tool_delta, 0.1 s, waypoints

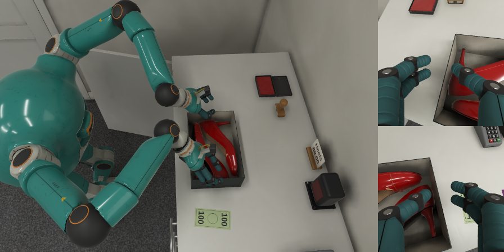R 95 841 337, 65 73 -22, -15 -17 -97, 29, tips 0 -23 146, 12 23 146, -12 23 146. L 81 834 599, 61 71 35, 27 23 -93, 30, tips 0 24 146, 12 -23 147, -12 -23 147. Camera 1846, 1 85 52, 100 -1 0

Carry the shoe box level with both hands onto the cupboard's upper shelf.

R499500503500501496501t500499500i500500500m500500500 L499503501500502500499t500500500i500500500m500500500
